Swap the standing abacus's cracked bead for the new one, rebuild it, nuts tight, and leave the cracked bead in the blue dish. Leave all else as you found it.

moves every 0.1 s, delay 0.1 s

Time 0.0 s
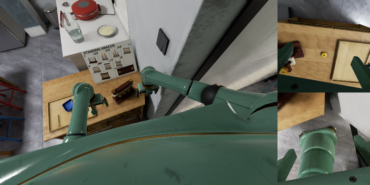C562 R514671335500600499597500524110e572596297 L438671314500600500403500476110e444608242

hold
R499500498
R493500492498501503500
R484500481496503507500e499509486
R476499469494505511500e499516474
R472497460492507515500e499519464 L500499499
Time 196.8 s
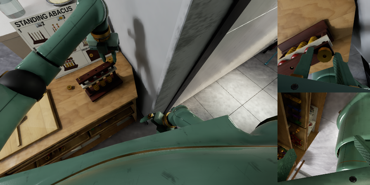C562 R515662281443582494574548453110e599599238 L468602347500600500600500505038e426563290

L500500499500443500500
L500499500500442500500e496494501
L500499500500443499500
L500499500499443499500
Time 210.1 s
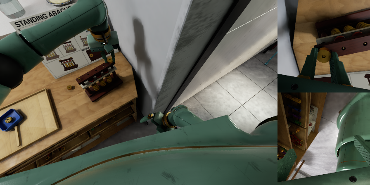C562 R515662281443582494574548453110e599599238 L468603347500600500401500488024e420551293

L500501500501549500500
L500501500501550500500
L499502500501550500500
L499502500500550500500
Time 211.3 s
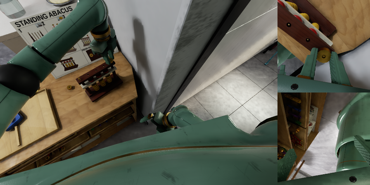C562 R515662281443582494574548453110e599599238 L469603347500600500547500588024e424560291

L498508501501550500500
L499508501501550500500
L498509501500550500500
L499509501500537500500
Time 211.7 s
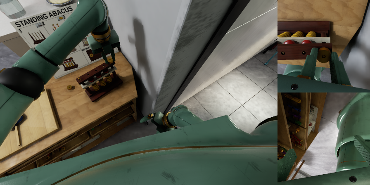C562 R515662281443582494574548453110e599599238 L468603347500600500594500533024e426562291

hold
L499509501500504500500
hold
hold
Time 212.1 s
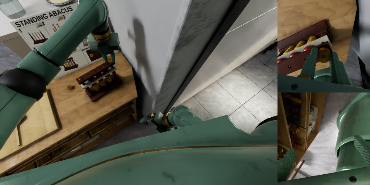C562 R515662281443582495574548453110e599599238 L469603347500600500600500500024e426563291

L499509501500503500500
L499509501500519500500
L499509501501537500500
L499509501501546500500e506512495
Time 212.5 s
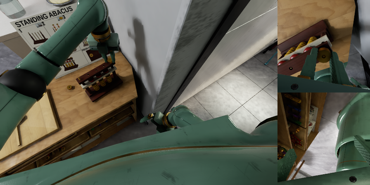C562 R515662281443582495574548453110e599599238 L469603347500600500599500488024e427563290

L499509501500549500500e507512495
L499509501500550501500
L499509501500549501500
L499509501500549500500
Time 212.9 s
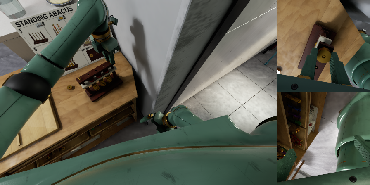C562 R515662282443582495574548453110e599599238 L468603347500600500569500428024e429566290

L500509500500547500500
L500509499500530500500
L500509499500513500500
hold
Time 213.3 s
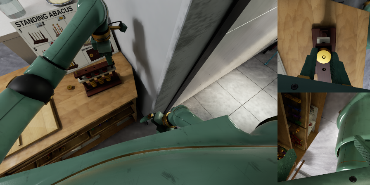C562 R515662281443582494574548453110e599599238 L468603348500600501518501402024e430567289

hold
L501504499
L501500499499501500521
L501499499
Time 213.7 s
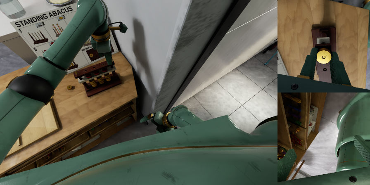C562 R515662281443582494574548453110e599599238 L468603348500600501515501401024e430567289

hold
hold
hold
hold
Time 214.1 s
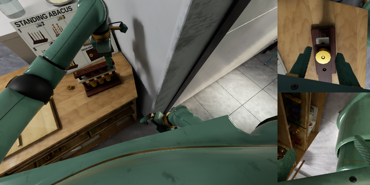C562 R515662281443582494574548453110e599599238 L468603347500600500515500401045e430567289

L499489500500499500500
L498480499500497500500
L493481499500491500500
L487488500500483500500
